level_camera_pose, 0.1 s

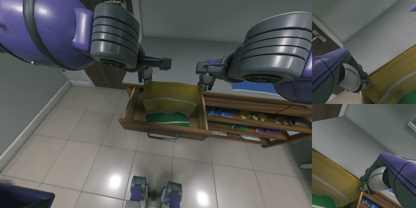R 163 273 255, 1 100 4, 15 -4 99, 0, tips 12 45 125, 23 50 126, 3 52 127, -13 47 122. L -31 272 285, 1 100 4, -15 4 -99, 0, tips 17 -41 125, 22 -51 126, 6 -46 125, -13 -47 122. Base. Head 8 56. Camera 1226, 0 83 56, 100 0 0
R541568314501600504515496599000t500500500i500500500m500500500r500500500 L492568321501600504485504401000t500500500i500500500m500500500r500500500 B500500500 E500500

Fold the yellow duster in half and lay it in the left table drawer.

R540573309500600501515499599000t507535482i495477489m502487493 L491573317500600501485501401000t503468484i497522490m499509495r500499500 E500499
